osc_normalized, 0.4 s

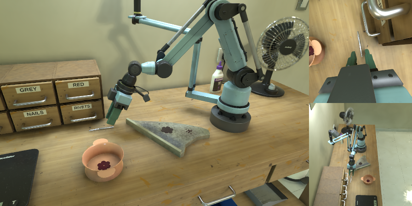R 266 -409 44, 30 -33 -90, -74 -67 0, 28. Camera 776 -9 456, -81 -35 -47, -42 91 4

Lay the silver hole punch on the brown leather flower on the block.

[0.003, -0.012, -0.010, -0.062, -0.049, -0.008, 0.40]
